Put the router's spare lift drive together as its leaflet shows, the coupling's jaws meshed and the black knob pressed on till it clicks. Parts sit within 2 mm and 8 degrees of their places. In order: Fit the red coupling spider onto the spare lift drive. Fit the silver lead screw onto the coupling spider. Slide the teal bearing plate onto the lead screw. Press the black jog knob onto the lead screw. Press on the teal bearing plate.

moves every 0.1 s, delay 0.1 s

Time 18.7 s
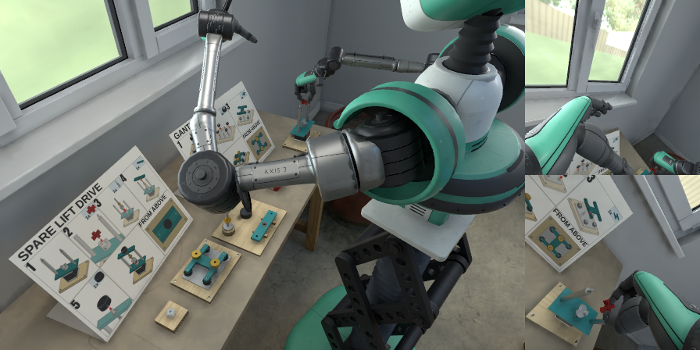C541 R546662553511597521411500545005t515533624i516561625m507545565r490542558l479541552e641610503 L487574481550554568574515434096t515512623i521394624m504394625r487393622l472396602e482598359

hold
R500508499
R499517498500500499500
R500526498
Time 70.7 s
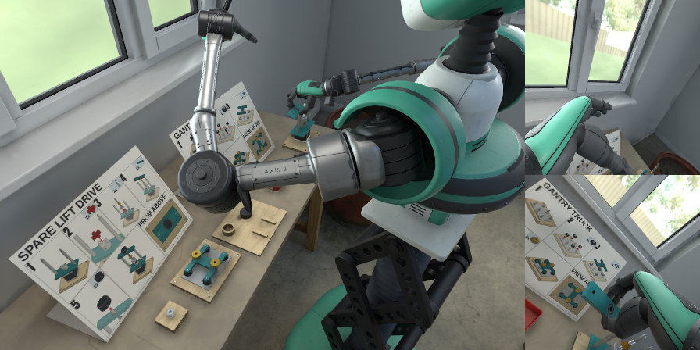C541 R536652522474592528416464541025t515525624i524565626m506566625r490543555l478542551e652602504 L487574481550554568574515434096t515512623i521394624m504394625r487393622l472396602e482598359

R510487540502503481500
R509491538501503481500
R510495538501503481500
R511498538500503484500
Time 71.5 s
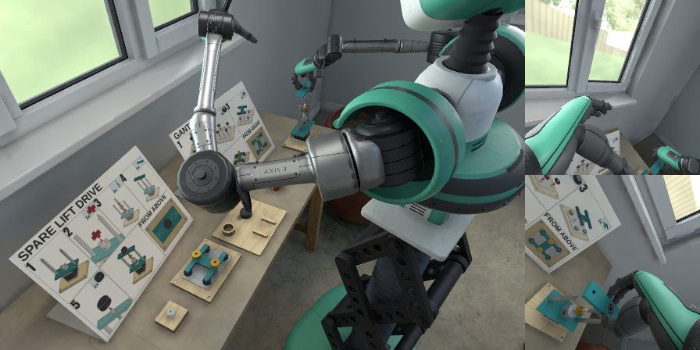C541 R545649553515594530412499547025t515525624i524565626m506566625r490543555l478542551e642594508 L487574481550554568574514434096t515512623i521394624m504394625r487393622l472396602e482598359

R500506500
R500501500
hold
hold
R500500499
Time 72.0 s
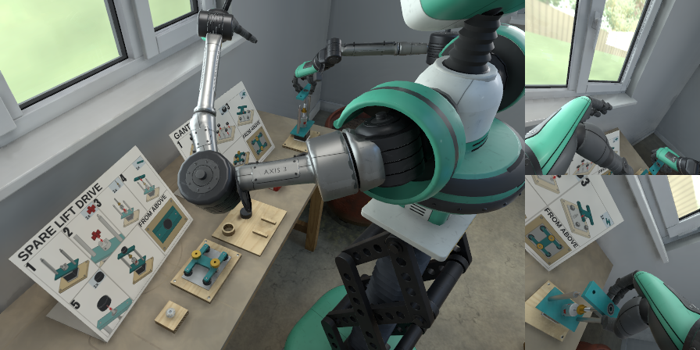C541 R546652553515594531412499547025t515525624i524565626m506566625r490543555l478542551e641596508 L487574481550554568574515434096t515512623i521394624m504394625r487393622l472396602e482598359

R500501499
R500503498500500499500
R500503498
R500503498e498498501
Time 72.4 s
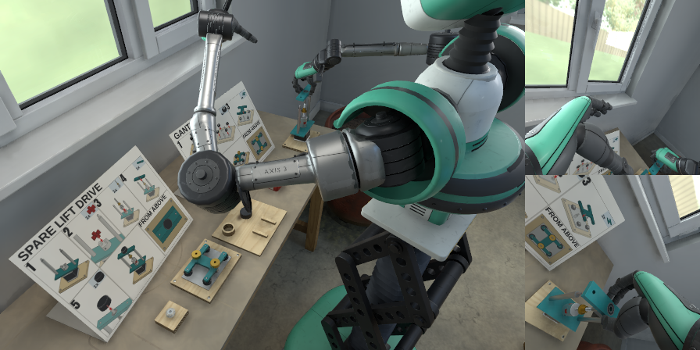C541 R546653553516594530412500547025t515525624i524565626m506566625r490543555l478542551e641596508 L487574481550554568574515434096t515512623i521394624m504394625r487393622l472396602e482598359

R500503499t502514496
R500502500
R500503500
R500503500
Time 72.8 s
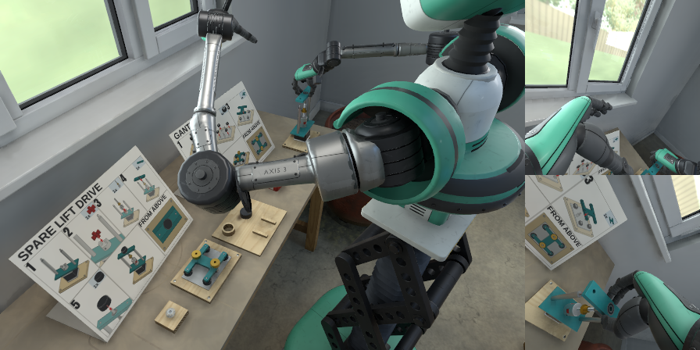C541 R545655552516594531412500547025t515526624i524566626m506566625r490543555l478542551e641596508 L487574481550554568574514434096t515512623i521394624m504394625r487393622l472396602e482598359

R500504500
R500505500
R500505500
R500505500
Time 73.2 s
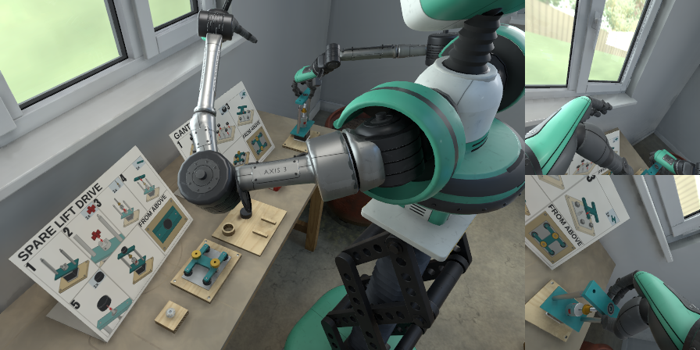C541 R545657552516594530412500547025t516526624i524566626m506566625r490543555l478542551e640596508 L487574481550554568574515434096t515512623i521394624m504394625r487393622l472396602e482598359

R500505500
R500505499
R500505499
R500505500
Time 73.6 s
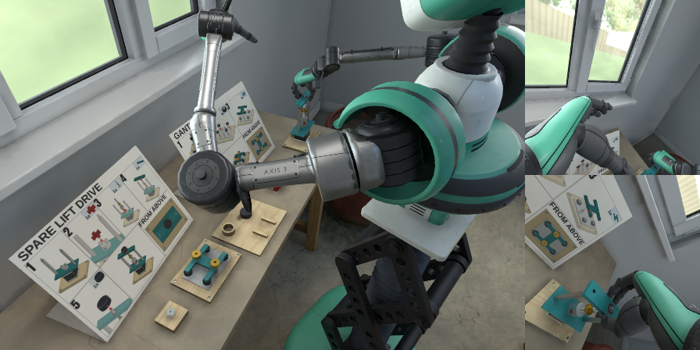C541 R545659552516594531412500547025t515526624i524566626m506566625r490543555l478542551e640597508 L487574481550554568574515434096t515512623i521394624m504394625r487393622l472396602e482598359

R500506500
R500505499
R500505499
R500504500
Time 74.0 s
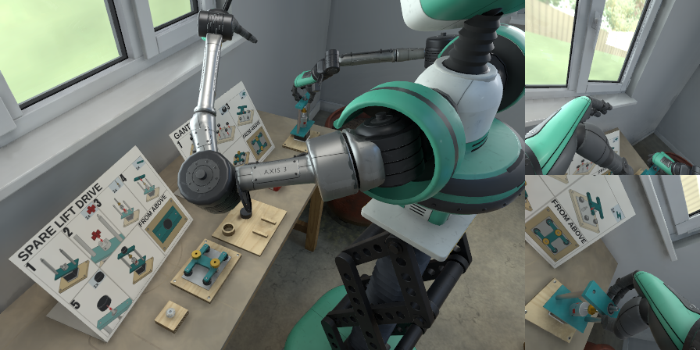C541 R546661552516594531412500547025t515526624i524566626m506566625r490543555l478542551e640598508 L487574481550554568574514434096t515512623i521394624m504394625r487393622l472396602e482598359

hold
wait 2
Rt501510498i499494499m500496499
Rt500503500i500498500m500499500
Rt500499500i500501500m500501500
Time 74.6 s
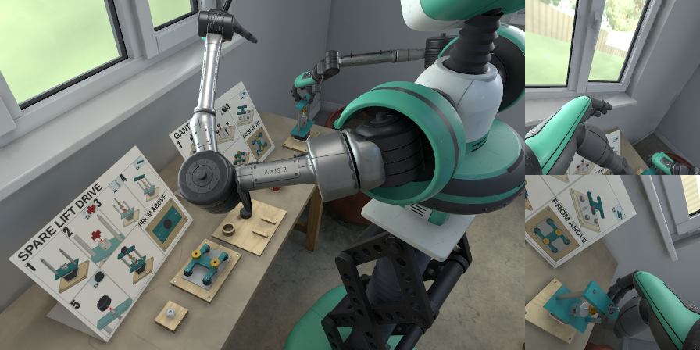C541 R545662552516594531412499547026t515525624i524566626m506566625r490543555l478542551e640598508 L487574480550554568574515434096t515512623i521394624m504394625r487393622l472396602e482598359

Rt500499500i500501500m500501500
Rt500499500i500502500m500502500
R500498500t500498500i500503500m500503500
R500489500t500494500i500507500m500506500r500499501l500499501
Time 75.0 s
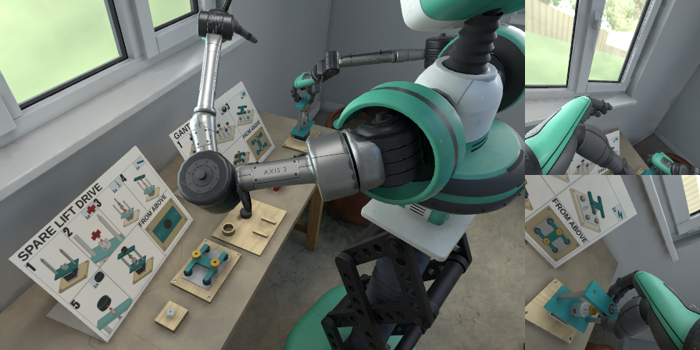C541 R545662552516594531412500547030t515523624i524568626m506568625r490543555l478542551e640598508 L487574481550554568574514434096t515512623i521394624m504394625r487393622l472396602e482598359

R499478497t500489500i500512500m500511500r500499502l500500503
R494474486500496503500t500488500i500513500m500513500r500498506l500499504
R489478474500491506500t500493500r500499504l501498506
R486487466500488510500r500499506
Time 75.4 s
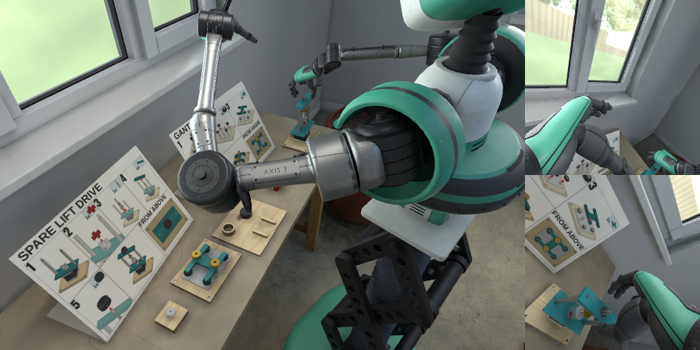C541 R544654549512594531410497543055t515512624i524581626m506581625r490541560l478541554e641596508 L487574481550554568574514434096t515512623i521394624m504394625r487393622l472396602e482598359

R485495464500487512500r500499505l500500502e516500497
R486501466500487514500r500499503l500500502e513501497
R486506467500487515500r500500502
R485512465499487514500r500500501l501499502
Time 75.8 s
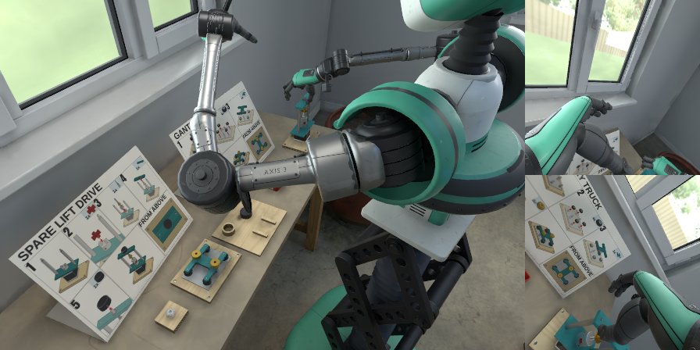C541 R537652534489594532406480526058t515510624i524584626m506584625r490540565l478540558e647596507 L487574480550554568574515434096t515512623i521394624m504394625r487393622l472396602e482598359

R484515463499486513500l501499501
R481518458499485510500
R479519455500485506500
R477519454501486503500
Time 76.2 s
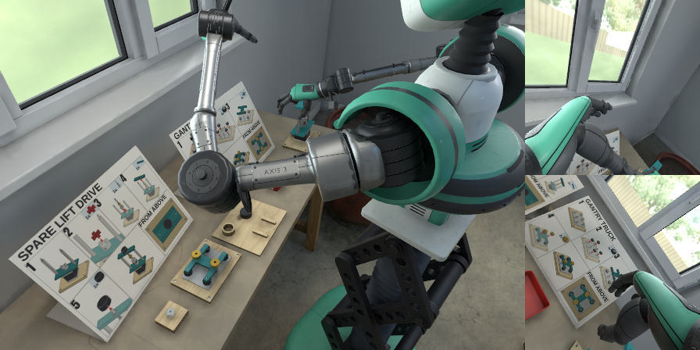C541 R529659518468591527406465507058t515510624i524584626m506584625r490540566l479539560e649602505 L487574481550554568574515434096t515512623i521394624m504394625r487393622l472396602e482598359

R477519455501486501500
R477519455500486499500
R477519454501485499500
R477518454501485500500e471509499
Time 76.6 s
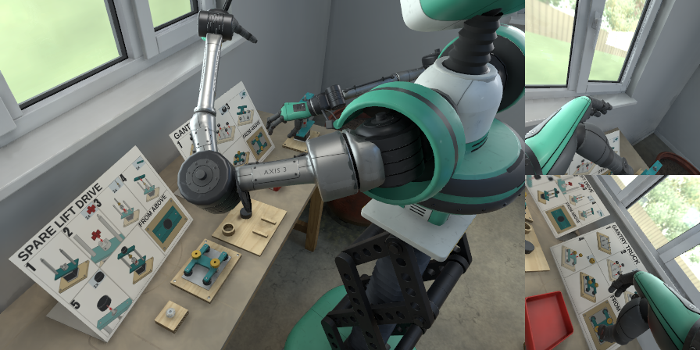C541 R519667499463591521407465488058t515510624i524584626m506584625r490540566l479539560e640609504 L487574481550554568574515434096t515512623i521394624m504394625r487393622l472396602e482598359

R478519454501486500500e469508498
R477519455502487498500e466507496
R477519454503487497500e462506494
R477518454506487495500
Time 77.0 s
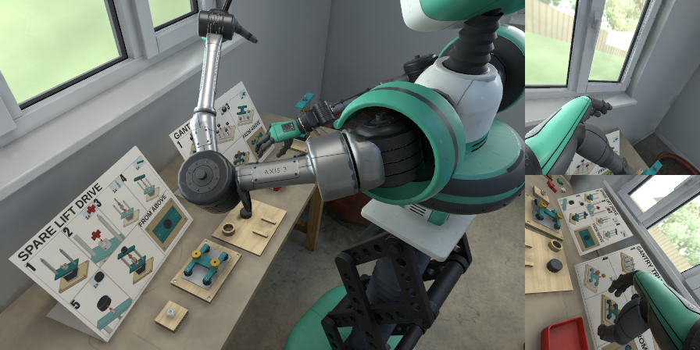C541 R509675479461591515411467468058t515510624i524584626m506584625r490540566l479539560e627612503 L487574481550554568574515434096t515512623i521394624m504394625r487393622l472396602e482598359

R477518454509488492500
R477517455511489490500
R479516457513490490500
R480515459513491491500
